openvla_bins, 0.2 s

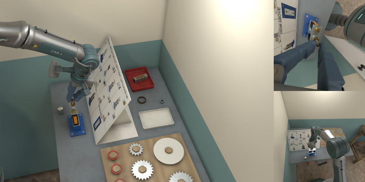R -278 29 1271, -40 61 69, -89 -6 -46, 12. Base. Camera 1145, 4 -68 -73

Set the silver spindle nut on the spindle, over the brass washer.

128 130 129 128 128 128 31 128 128 128
